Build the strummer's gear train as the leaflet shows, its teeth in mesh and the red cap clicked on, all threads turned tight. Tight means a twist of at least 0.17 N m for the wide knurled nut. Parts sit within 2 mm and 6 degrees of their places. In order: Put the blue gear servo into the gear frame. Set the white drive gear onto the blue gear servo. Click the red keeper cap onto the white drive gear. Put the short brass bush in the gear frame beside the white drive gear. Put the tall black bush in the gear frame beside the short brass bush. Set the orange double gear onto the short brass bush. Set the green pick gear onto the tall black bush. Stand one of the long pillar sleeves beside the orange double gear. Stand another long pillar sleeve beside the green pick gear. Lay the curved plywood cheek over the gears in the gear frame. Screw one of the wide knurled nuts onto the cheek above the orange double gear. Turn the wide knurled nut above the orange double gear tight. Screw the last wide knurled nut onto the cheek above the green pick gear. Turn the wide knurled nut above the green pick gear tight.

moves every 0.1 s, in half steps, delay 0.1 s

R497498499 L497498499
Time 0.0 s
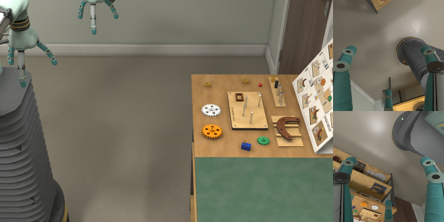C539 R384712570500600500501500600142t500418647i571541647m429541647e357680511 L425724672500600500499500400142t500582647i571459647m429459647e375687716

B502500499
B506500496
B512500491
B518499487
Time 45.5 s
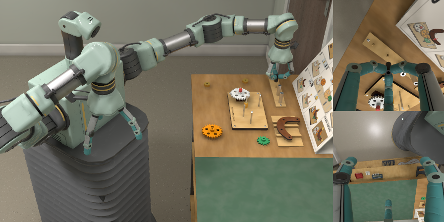C539 R455712491500600500559500581142t500418647i571541647m429541647e399680458 L602772644500600500593500464009t500512632i511494632m489494632e534726663

L406468392e486490522
L402474387e490496514
L401476386e497494502
L400474384
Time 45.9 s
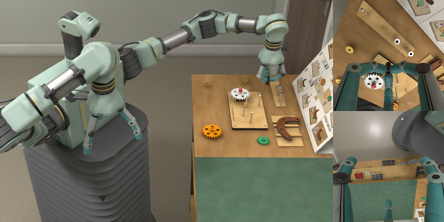C539 R455712491500600500559500581142t500418647i571541647m429541647e399680458 L588767627501600500593499464009t500512632i511494632m489494632e532725666

L400474384
L403478389
L409484397
L426502419
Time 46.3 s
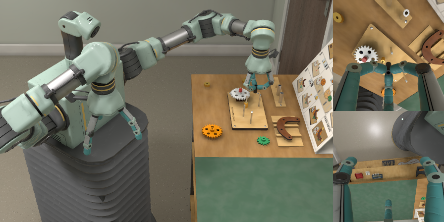C539 R455712491500600500559500581142t500418647i571541647m429541647e399680458 L573764609501600501593499464009t500512632i511494632m489494632e533724663

L451522446
L475530473
L489524491
hold
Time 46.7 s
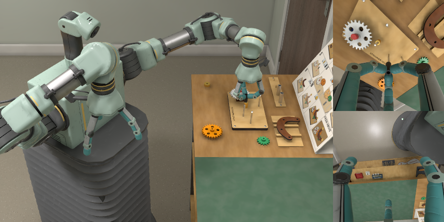C539 R455712491500600500559500581142t500418647i571541647m429541647e399680458 L566767600500600500593500464009t500512632i511494632m489494632e535726661

hold
hold
hold
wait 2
L498498501
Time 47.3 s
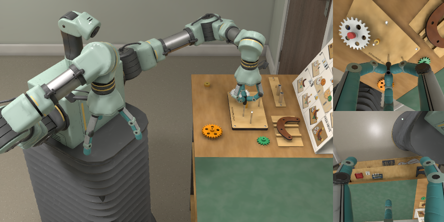C539 R455712491500600500559500581142t500418647i571541647m429541647e399680458 L566768600500600500593500464009t500512632i511494632m489494632e535726661

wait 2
L499498498
L499500498
L497504499
L497506499
L497508499
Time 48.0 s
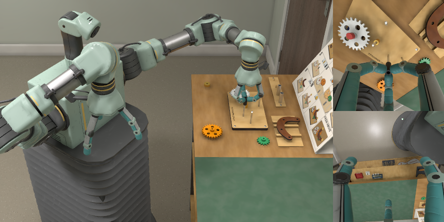C539 R455712491500600500559500581142t500418647i571541647m429541647e399680458 L566769600500600500593500464009t500512632i511494632m489494632e535726661

L497508499
L497506499
hold
hold
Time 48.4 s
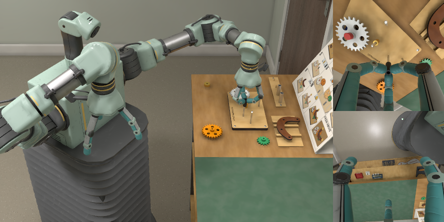C539 R455712491500600500559500581142t500418647i571541647m429541647e399680458 L566770600500600500593500464009t500512632i511494632m489494632e535727661

Li495504496m505504496
hold
hold
L497512499
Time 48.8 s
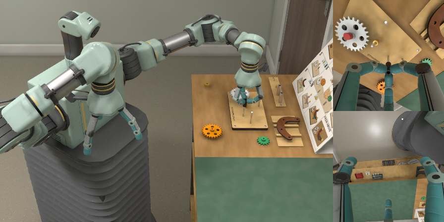C539 R455712491500600500559500581142t500418647i571541647m429541647e399680458 L566770600500600500593500464009t500512632i511494632m489495632e535727661

L497526499
L497542499
L497546499
L497546499
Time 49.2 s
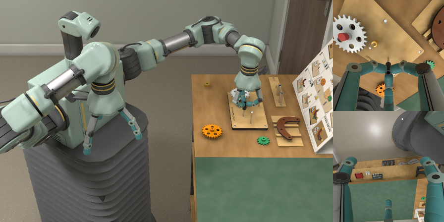C539 R455712491500600500559500581142t500418647i571541647m429541647e399680458 L566776600500600500593500464009t500512632i511494632m489495632e535730662

L497542499
L497534499
L497524499t500497498i496503497m504503497
L497514499t500499499i498501499m501501499
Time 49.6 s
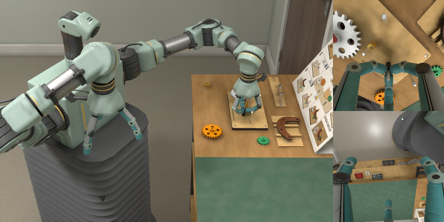C539 R455712491500600500559500581142t500418647i571541647m429541647e399680458 L566782600500600500593500464009t500512632i512494632m489495632e535732662

Lt500501500i501500500m499500500
Lt500502500i502499500m498499500
Lt500503500i503498500m497498500
L498498501t500504500i503498500m497498500
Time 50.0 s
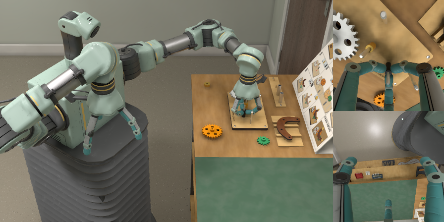C539 R455712491500600500559500581142t500418647i571541647m429541647e399680458 L566783600500600500593500464014t500515632i514493632m487494632e535733662

Lm497498500
Lt500503500
Lt500502501m498498501
Li501499501
hold
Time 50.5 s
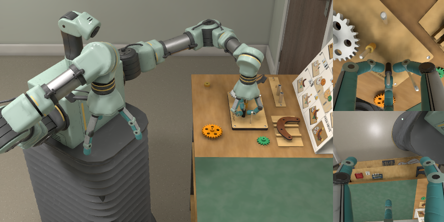C539 R455712491500600500559500581142t500418647i571541647m429541647e399680458 L566783600500600500593500464022t500519633i516491633m484491632e535733662

hold
L497476499
L497456499t500503500i503498500m498498500
L496426498
L488414493m498499500
